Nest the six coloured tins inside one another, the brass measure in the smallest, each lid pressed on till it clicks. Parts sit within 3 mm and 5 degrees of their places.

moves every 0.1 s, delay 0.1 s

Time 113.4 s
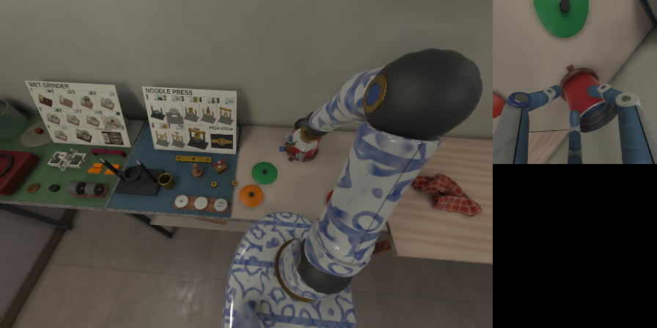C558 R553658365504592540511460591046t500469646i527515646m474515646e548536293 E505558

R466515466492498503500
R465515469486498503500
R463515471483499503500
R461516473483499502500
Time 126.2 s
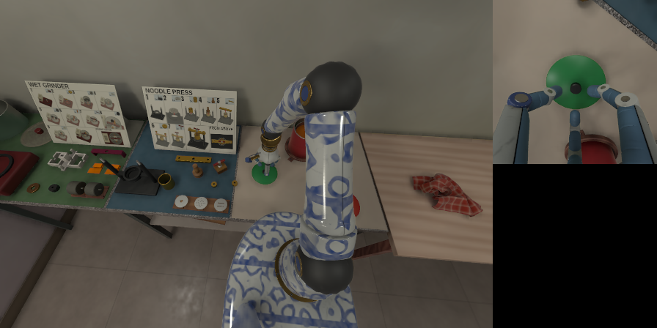C558 R523685360500600500509500600045t500470646i526515647m473516646e537554319 E505558

R499515500t500504500m504498500
R499515500t500504500i495497500m504497500
R499512500t500504500i495497500m504497500
R500508500t500504500i495497500m504497500
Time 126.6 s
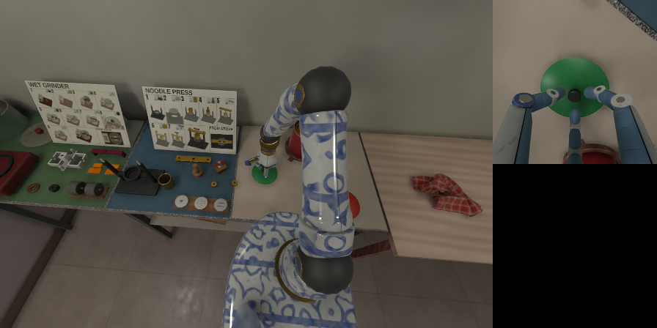C558 R523692361500600499509501600033t500475646i520512647m478513647e536558322 E505558

R500504499t500504500i495497500m504498500
R500501500t500504500i495497500m504498500
Rt500504500i495497500m504498500
Rt500504500i495497499m504498500
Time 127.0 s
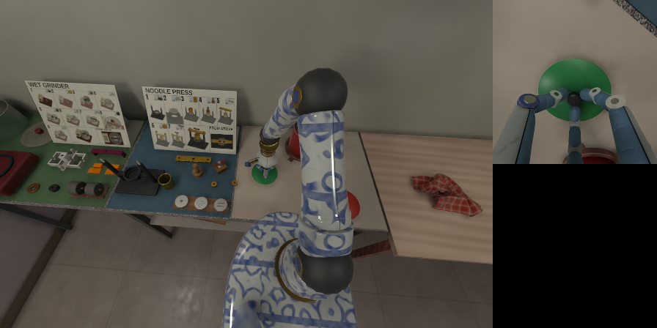C558 R523693360500600500509501600022t500480646i515509647m483510647e535560324 E505558

Rt500499500i500500499m504498500
Rt500501500i498499499m501499500
Rt500510495i485491492m513493493
Rt500519491i476486485m521488486
Rt500519490i476486484m522487485
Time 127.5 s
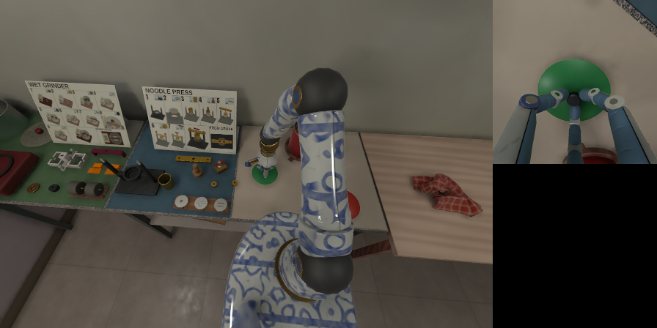C558 R523693360500600500509500600018t500481646i513508647m485508647e535560324 E505558

hold
R500498500
R500492500
R501483500502500500500
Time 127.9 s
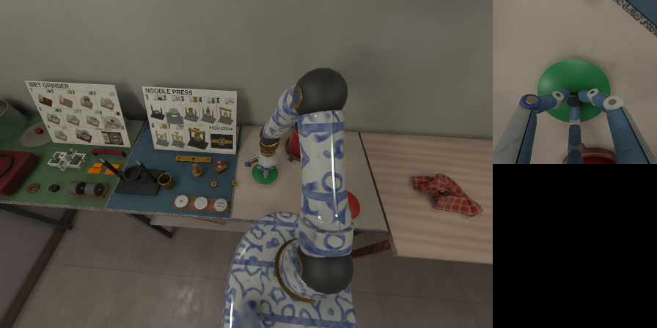C558 R523693360500600500509500600016t500482646i512508646m486508646e535559323 E505558

R505470499507500501500
R510458500512500502500t500519490i477485483m523487484
R518455501516500502500t500521488i474483480m526485481
R525457504517501501500t500524486i471481477m528484479
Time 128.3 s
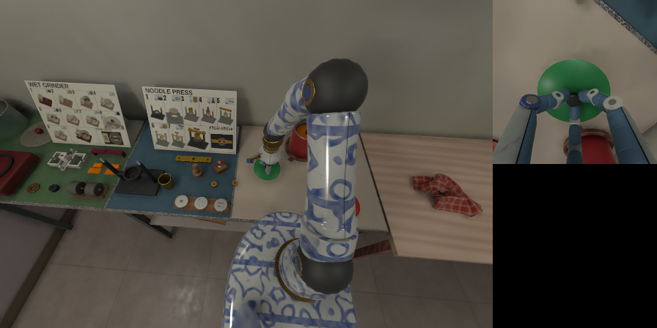C558 R525680361498599510509490599015t500482646i512508646m486508646e538549313 E505558

R531462507516501500500t500525485i470481475m529483477
R535467509515501498500
R538471513513502497500
R539474518509502496500
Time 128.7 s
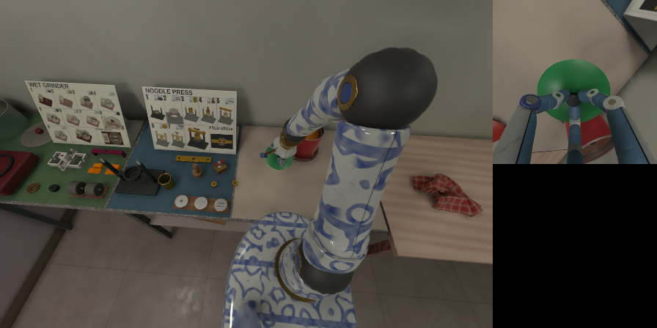C558 R538663364499594535510465593015t500483646i512507646m487508645e543538297 E505558

R540478522502502496500
R540481526495502497500
R538483531489501499500e529512516
R536484534485501500500
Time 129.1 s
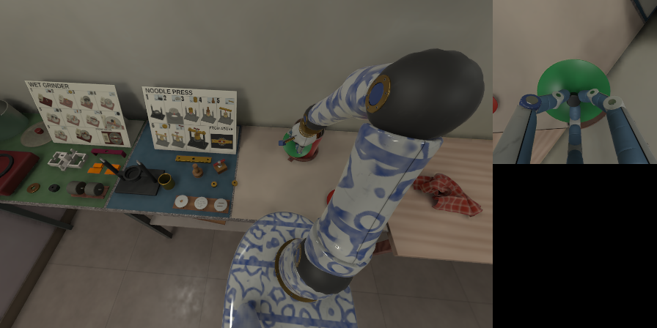C558 R556653374505592539511461591015t500483646i512507646m487508645e550537294 E505558

R534486537484501501500
R529490539484501503500
R526496539484501503500
R522502536485500503500i471480476m528483478
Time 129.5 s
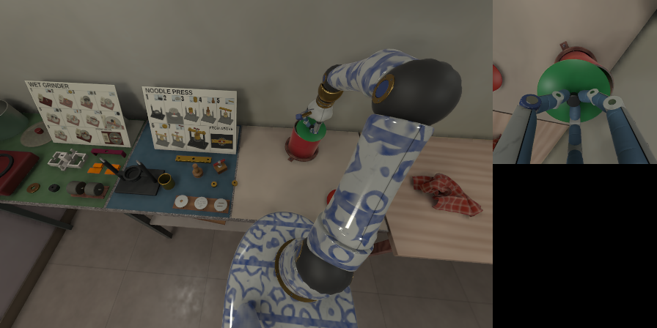C558 R571647389503599515513485598015t500483646i512507646m487508645e562548308 E505558

R513508524491500502500
R505512512
R501507504
hold
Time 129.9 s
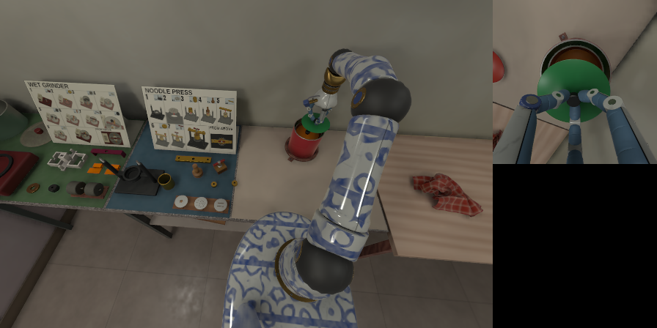C558 R578650400499600500513500599015t500483646i512507646m487508645e566565323 E505558

hold
hold
hold
R496501498
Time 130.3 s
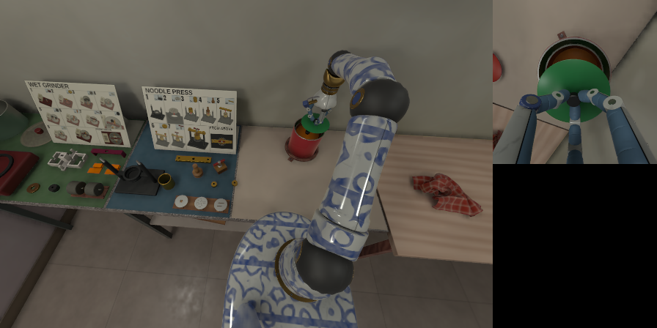C558 R578651400500600500513500599015t500483646i512507646m487508645e566565323 E505558

R493503497
R491503497
R491504496
R493505497
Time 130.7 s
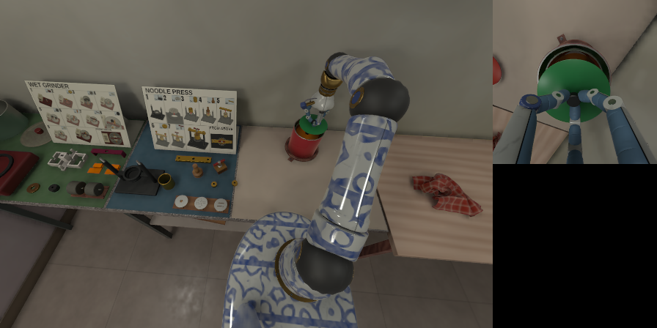C558 R575652399500600500513500599015t500483646i512507646m487508645e565564323 E505558

R495506498
R498512499
R499518500
R500517500
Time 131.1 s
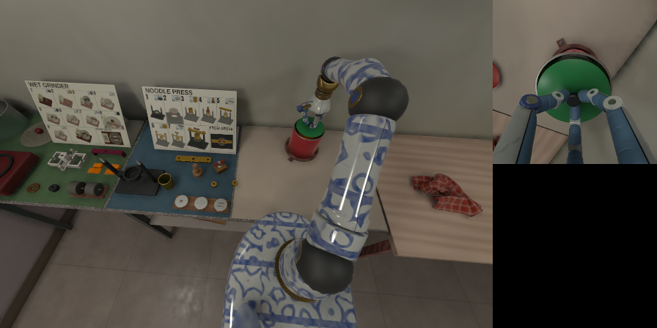C558 R573656398500600501514499599015t500483646i512507646m487508645e564564323 E505558

R500513500
R500511500i472479476m528482478
R500511500
R500514500
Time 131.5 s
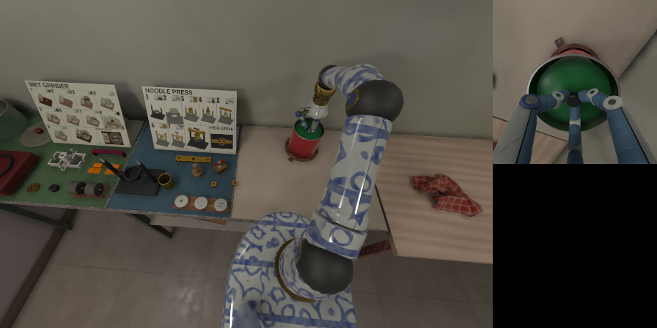C558 R573662399500600501514499599015t500483645i512507646m487508645e565566325 E505558

R500517500499500500500t500524486i469482476m529483478
R500517500
hold
hold
